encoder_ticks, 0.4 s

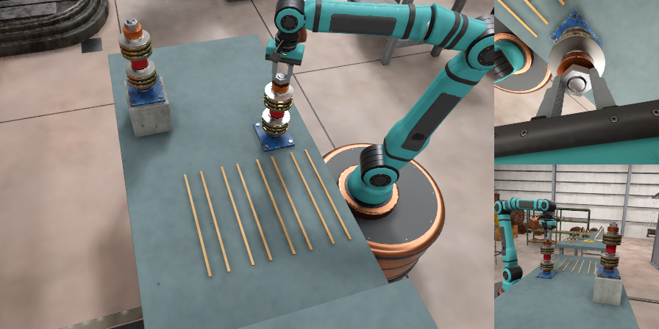R joints 25 -16 109 0 87 95, 448 -179 281, 0 0 -100, 86 -51 0, 36. Camera 890 746 1111, -22 -58 -79, -95 30 4
2332,1860,3286,2050,3042,3134,36

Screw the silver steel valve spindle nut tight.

2333,1861,3286,2047,3042,3812,20
